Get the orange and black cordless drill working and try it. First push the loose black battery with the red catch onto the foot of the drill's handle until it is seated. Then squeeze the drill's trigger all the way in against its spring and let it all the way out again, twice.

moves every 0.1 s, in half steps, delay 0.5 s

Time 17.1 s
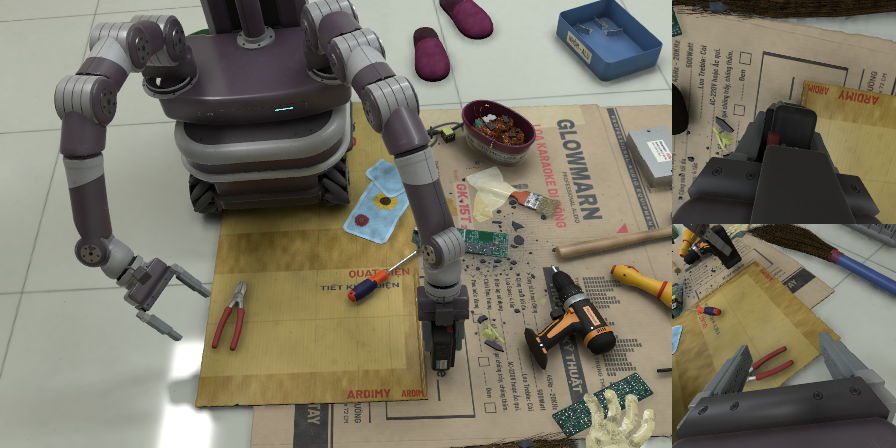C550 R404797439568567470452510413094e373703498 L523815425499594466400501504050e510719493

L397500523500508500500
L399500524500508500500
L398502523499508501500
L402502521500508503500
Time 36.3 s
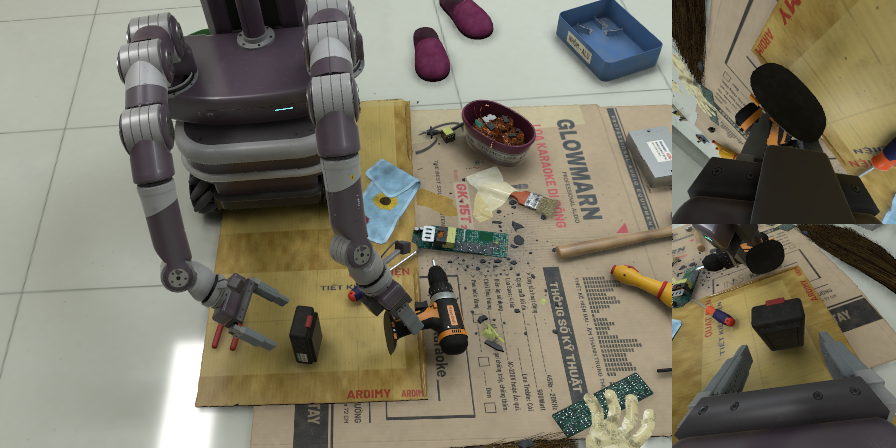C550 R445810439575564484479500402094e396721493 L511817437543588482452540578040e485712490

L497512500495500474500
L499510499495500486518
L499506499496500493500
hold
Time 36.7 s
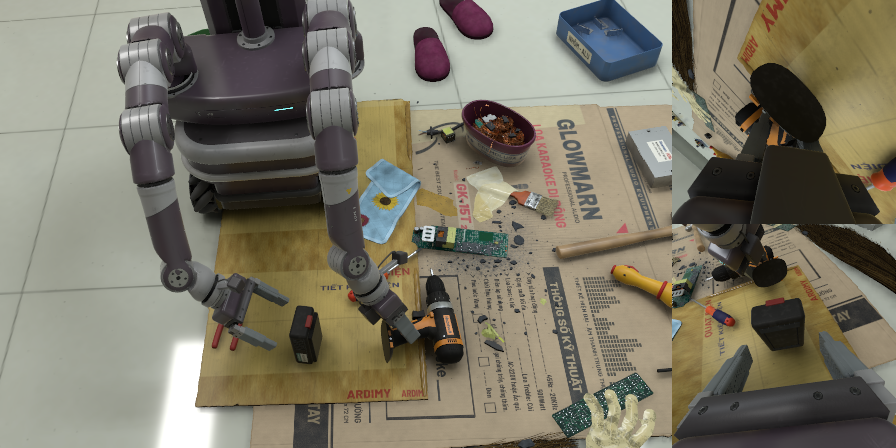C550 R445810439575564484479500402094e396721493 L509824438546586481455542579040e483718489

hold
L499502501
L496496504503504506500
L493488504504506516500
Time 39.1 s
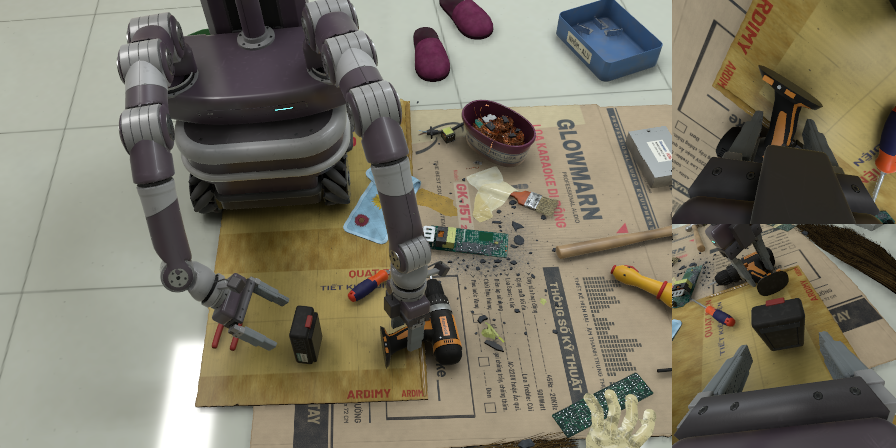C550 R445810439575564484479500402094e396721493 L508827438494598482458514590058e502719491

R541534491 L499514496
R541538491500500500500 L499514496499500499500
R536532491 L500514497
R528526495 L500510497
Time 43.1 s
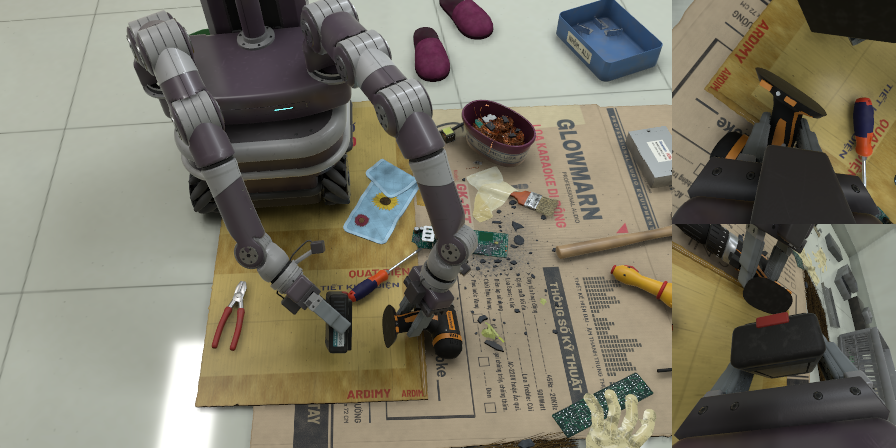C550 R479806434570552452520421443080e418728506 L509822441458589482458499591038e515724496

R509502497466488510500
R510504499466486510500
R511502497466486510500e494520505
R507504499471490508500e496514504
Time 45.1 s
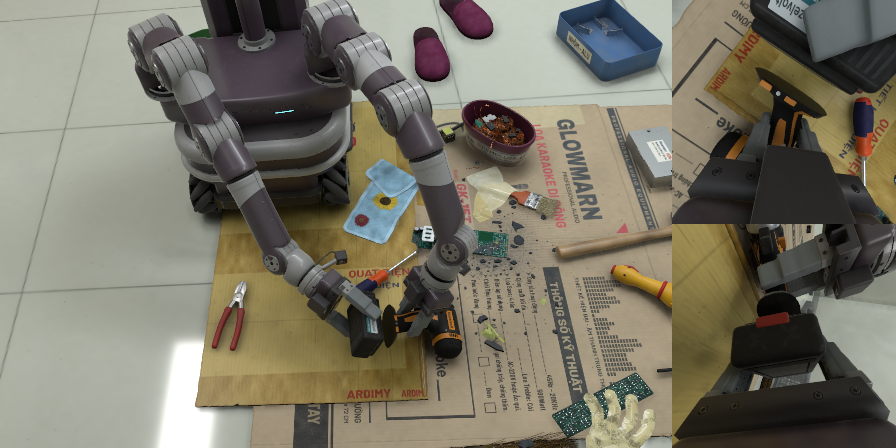C550 R492809434574531440541409503080e422747513 L509822442458589482458499591038e515724496

R511506495e503492494
R510506493e504496496
Re502496496
R506504495
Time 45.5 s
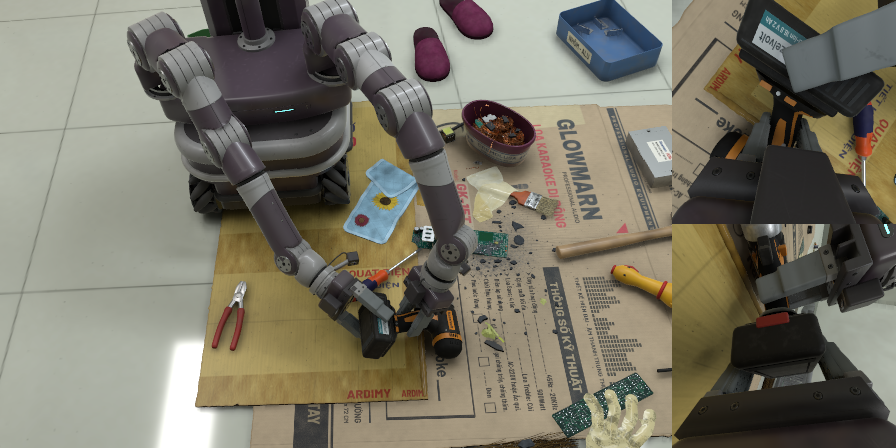C550 R497811434573531439541409503080e425752514 L509822442458589482458499591038e515724495

R502500496
R496498498
R490496498
R486494500
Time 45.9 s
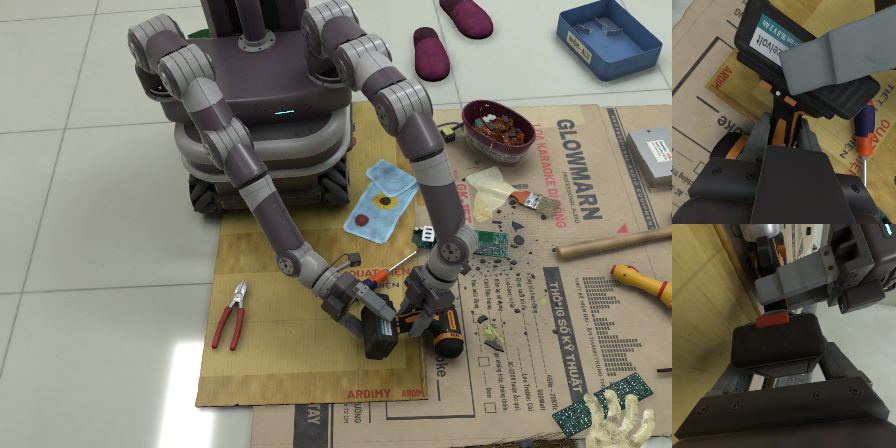C550 R498812434574531440540409503080e426752513 L510822441458589481457499590038e515724496

R487494498
hold
hold
R494506497500500500514 L507512499
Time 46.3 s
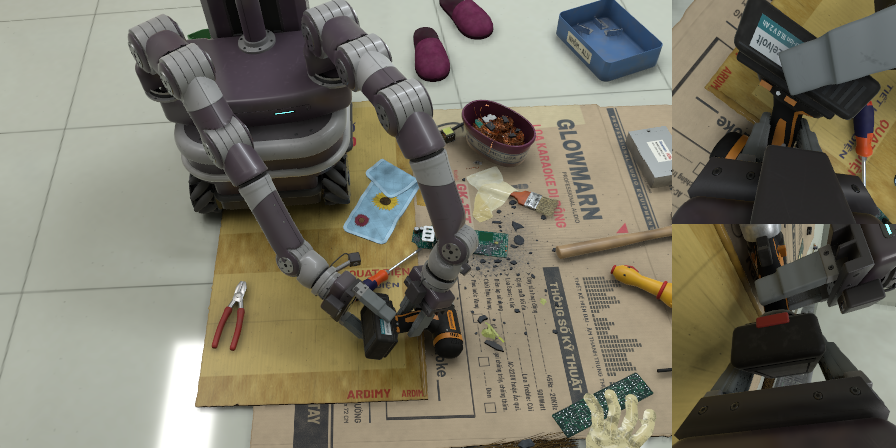C550 R497811434573531440541409503080e426751513 L509822442458589481457499590038e515724496

hold
hold
L503502500
R493502504
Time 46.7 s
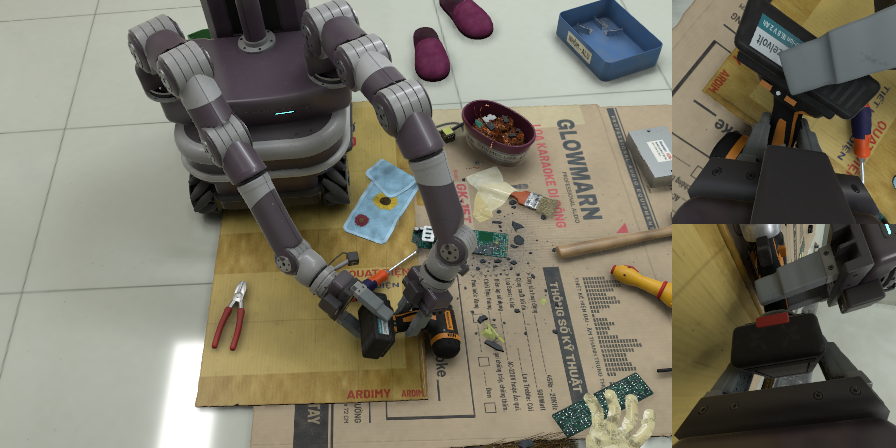C550 R496811434573532439542409503080e425750513 L508822442457588481458498591038e515724495

R477496514
R458488523
R440482532
R425480538 L501506499503498494500
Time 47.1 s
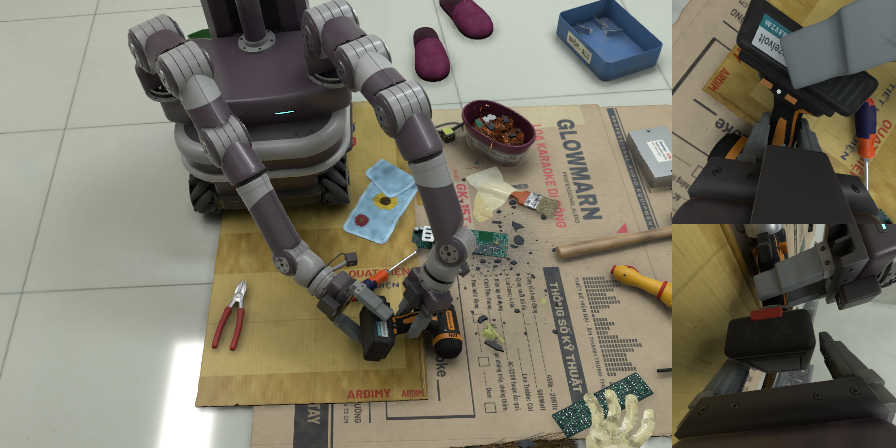C550 R495812434573531439542409503094e425750513 L509823441458589481458499591038e515725495

R418480536 L499516499502498479500
R411480529e440452518 L494524500502498470500e475462494
R405480521 L496524501502500468500
R399482518 L497516500502500473500
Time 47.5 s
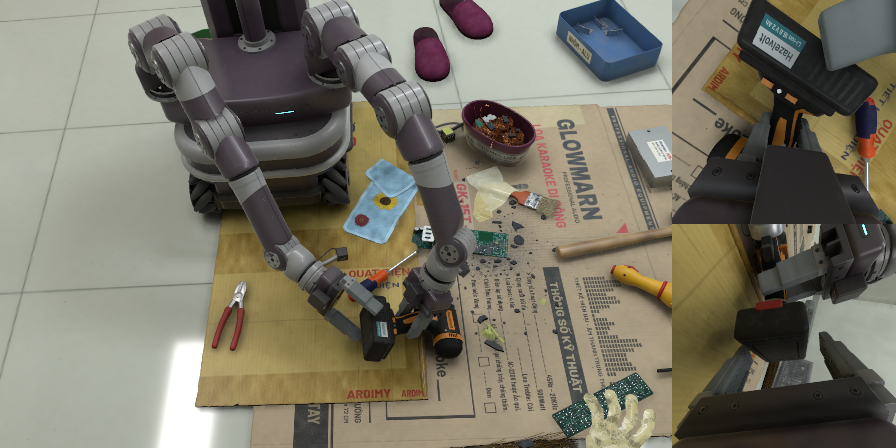C550 R487809438573531439541409503094e421742514 L509824442458589481458499591038e515725495

R398484517 L499506499500500489500
R410486513
R432490509
R457496504
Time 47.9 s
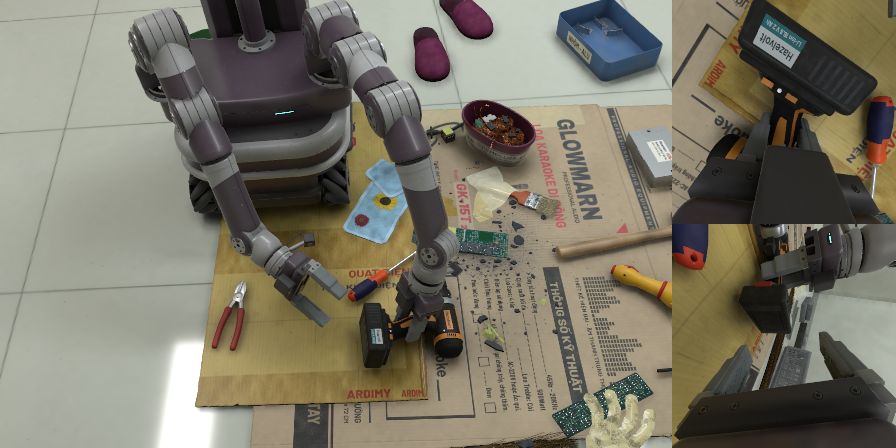C550 R468804444573531439542409503094e410731517 L509829442478596482458507590038e508722493

R480500502
hold
hold
hold
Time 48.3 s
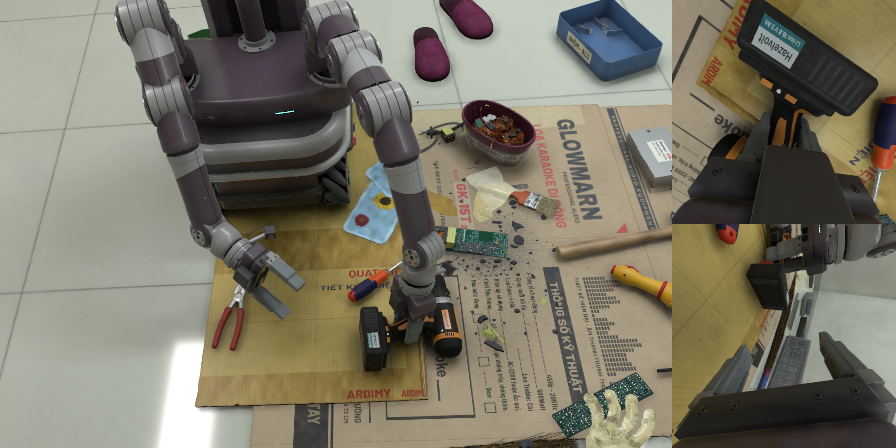C550 R450800447573532439542409503094e400725518 L508829442483597482458510590038e506721493

hold
hold
R500498500
R501494501
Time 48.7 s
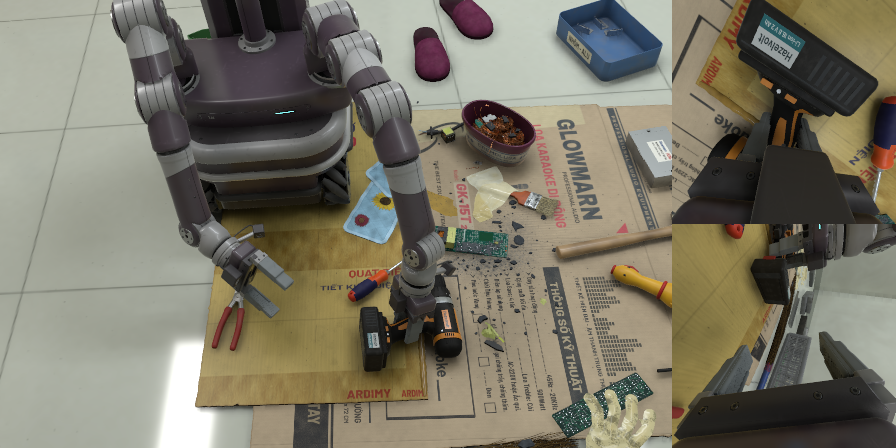C550 R447800448573532439542409503094e398724518 L508829442483597482458509590038e506721493

R501494501
hold
hold
L499500499500500500540
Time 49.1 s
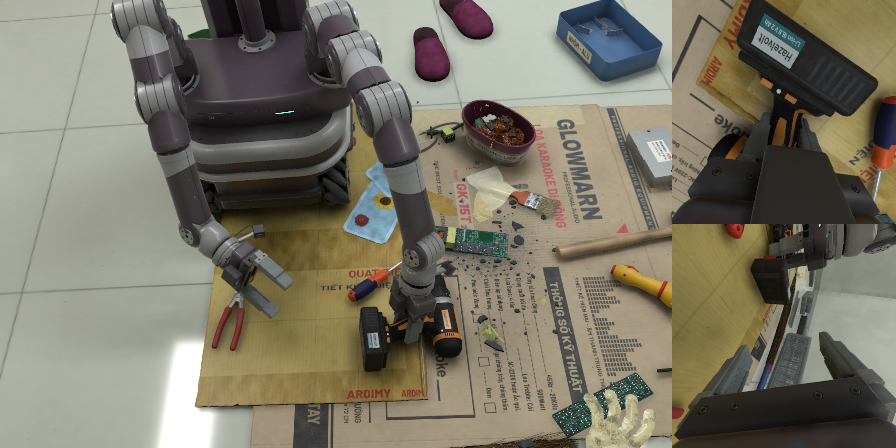C550 R447800448573532439542409503094e398724518 L508829442483597482458509590038e506721493

L499500499500500500540
L499500499500500500540
L500500497500500500540
L500500497500500500540
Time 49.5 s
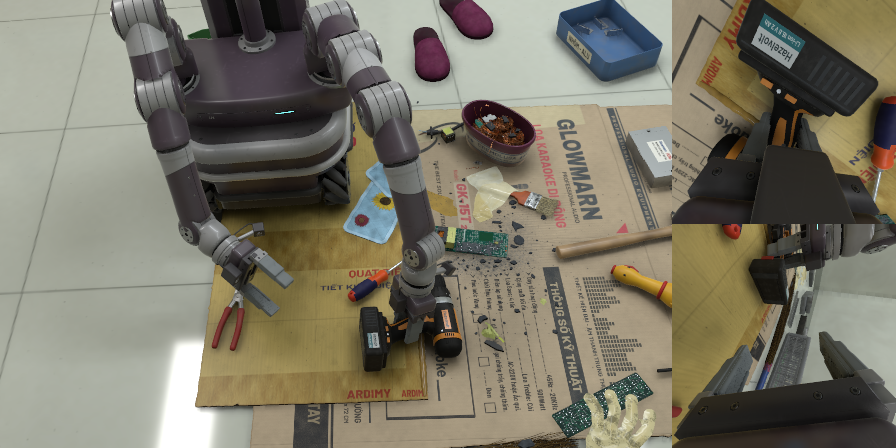C550 R448799448573532439542409503094e398723519 L508829442483597482458510590038e506721493

L499500499500500500540
L500502500500500500534
hold
hold
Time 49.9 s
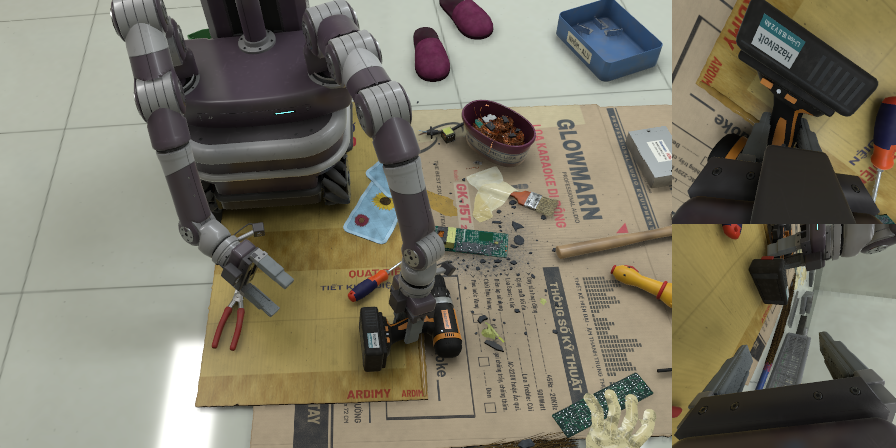C550 R448799448573532439542409503094e398723519 L508829442483597482458510590038e506721493

L504498504501502499500
L508488509503508497500
L512488510504516496500
L518496513509526495500
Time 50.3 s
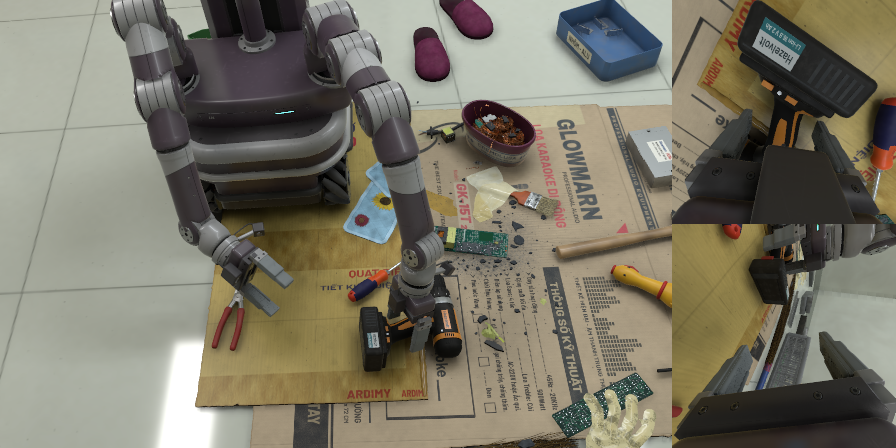C550 R448799448573532439542409503094e398723519 L508829441483597482458510590087e506721493

L522504515512532492500
L524510516513534490500
L518518513513532490500
L514526509509526492500
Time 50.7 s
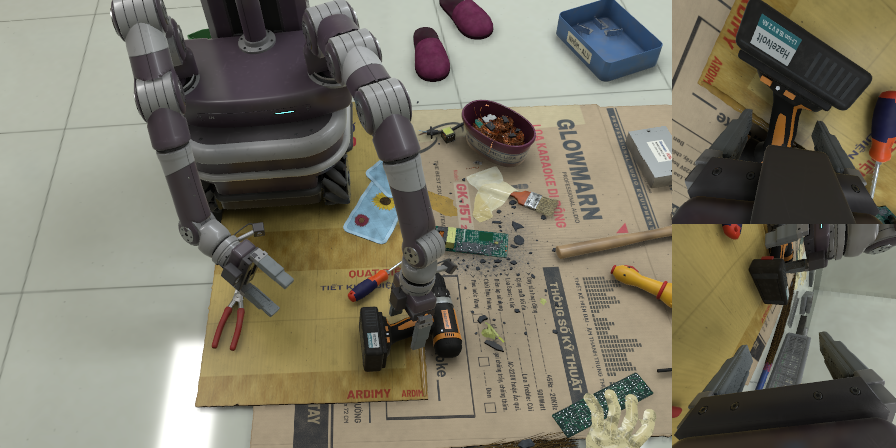C550 R448799448573532439542409503094e398723519 L509827443484597484462509592087e506720493

L507526504504514496500
L501522501501506499500
L499514499
L500508497
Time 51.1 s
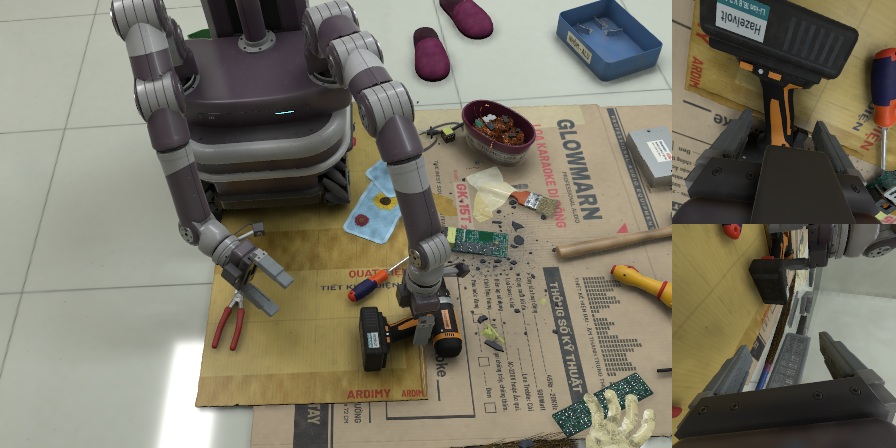C550 R448799448573532439542409503094e398723519 L514828446488599497487502599087e507723493

hold
hold
L501504499500500500460
L501504499500500500460
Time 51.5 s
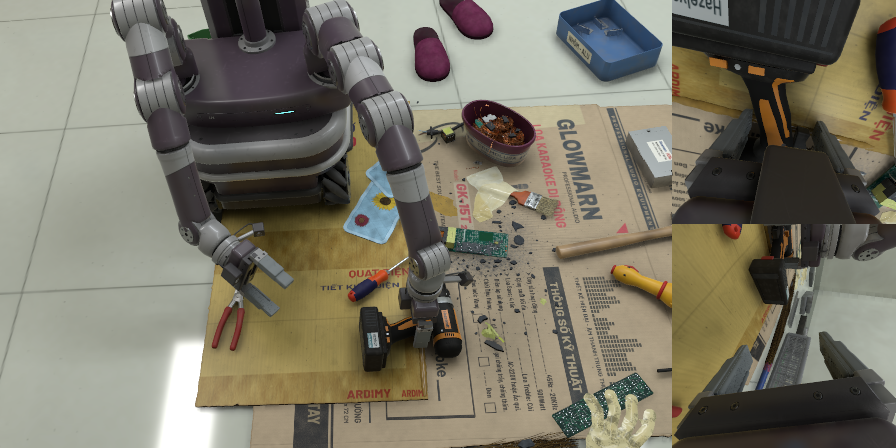C550 R448799448573532439542409503094e398723519 L515832447490599500495500600087e507727492

L500504497500500500460
L500504500500500500490
L500504500499500501490
L500504500499500501490
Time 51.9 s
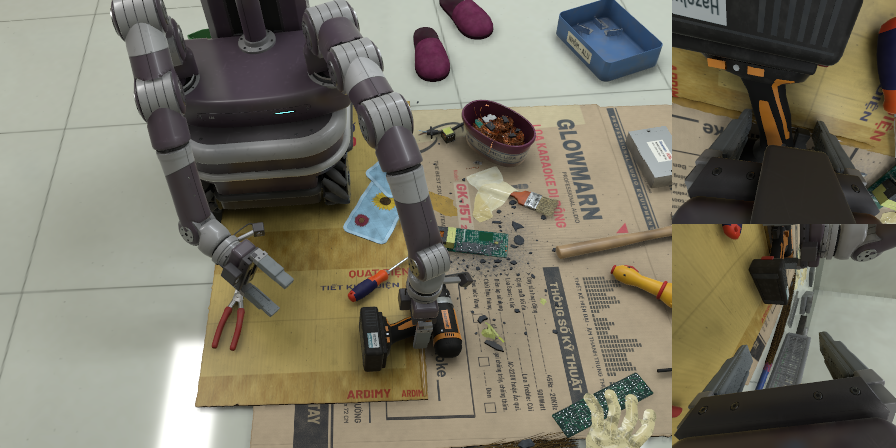C550 R448799448573532439542409503094e398723519 L515832447490599500494499600086e507728492

hold
hold
hold
hold
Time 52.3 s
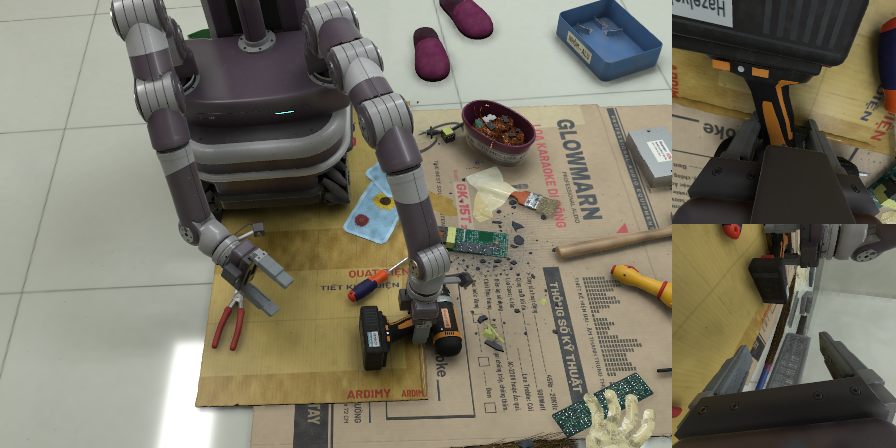C550 R448799448573532439542409503094e398723519 L515832447490599500494499600062e507728492

hold
hold
L500504500500500500525
hold
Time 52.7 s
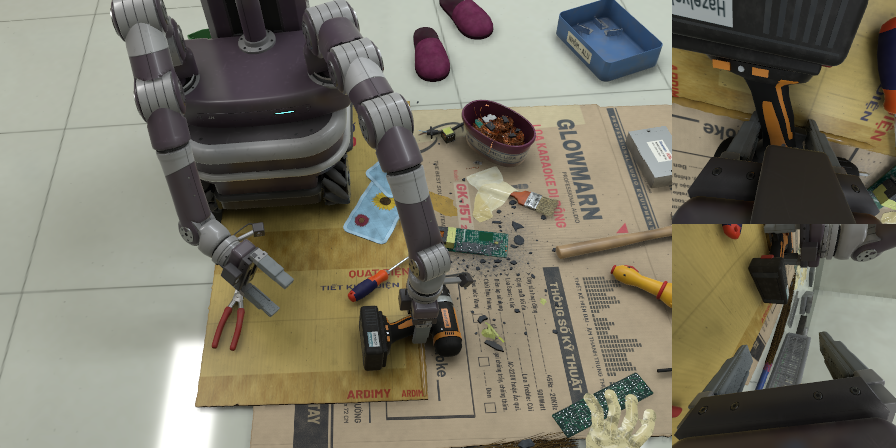C550 R448799448573532439542409503094e398723519 L515832447490599500494499600062e507728492

hold
hold
hold
hold
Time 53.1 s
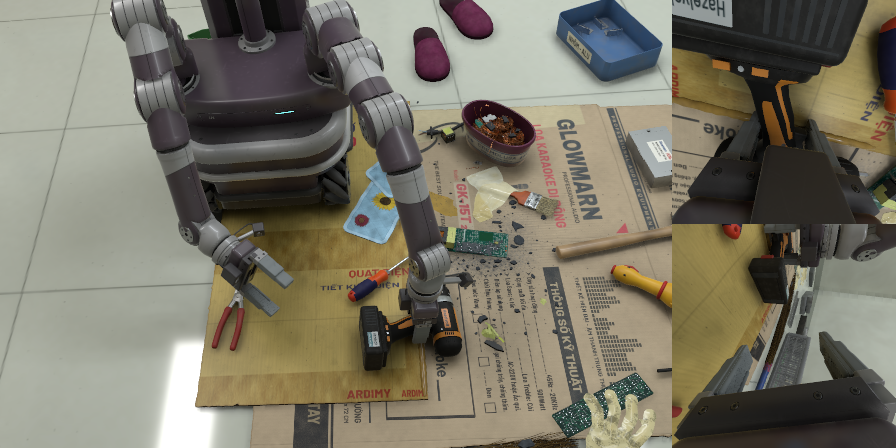C550 R448799448573532439542409503094e398723519 L515832447490599500495500600062e507728492

L500504497500498500460
L500504497500498500460
L502502496497500500460
L501504499499500501490
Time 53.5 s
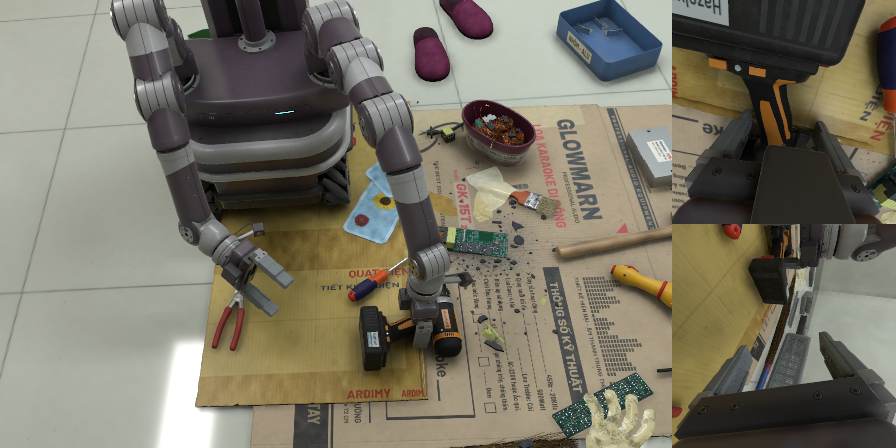C550 R448799448573532439542409503094e398723519 L515832447490599500495499600087e507728492

L501504499499500501490
L501504499500500500490
hold
hold
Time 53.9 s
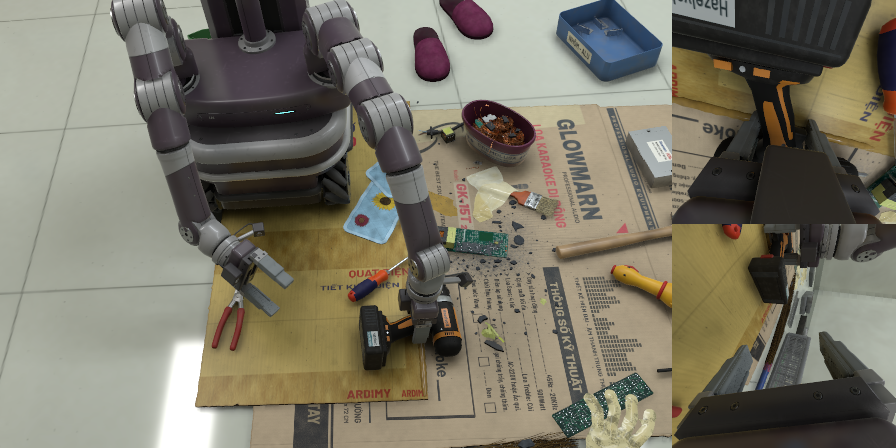C550 R448799448573532439542409503094e398723519 L515832447490600500494499600062e507728492

hold
hold
hold
hold
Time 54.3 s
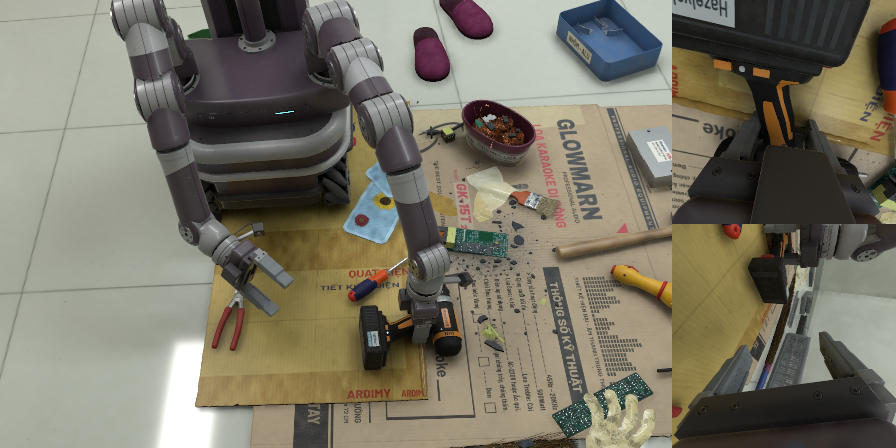C550 R448799448573532439542409503094e398723519 L515832447490599500494499600062e507728492

hold
L501504499500500500525
hold
hold
